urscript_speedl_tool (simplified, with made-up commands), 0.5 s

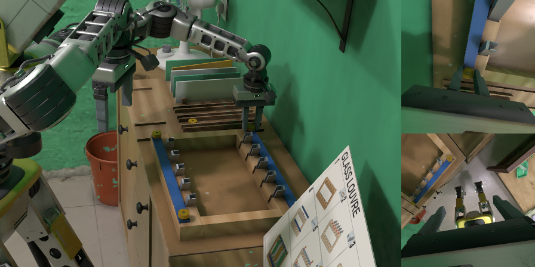R -143 615 1142, 0 100 0, -29 0 -96, 110. L 186 874 1580, 0 100 0, -98 0 -19, 25. Base. Camera 941, 2 50 87, 100 -5 0

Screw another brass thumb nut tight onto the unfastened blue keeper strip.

right: speedl(in_tool([0.000, 0.000, 0.000, 0.00, 0.00, 0.00]), a=5)
right: rq_move(0)
left: speedl(in_tool([-0.001, 0.000, 0.000, 0.00, 0.00, 0.27]), a=5)
left: rq_move(255)
set_base([0.000, 0.000, 0.000])
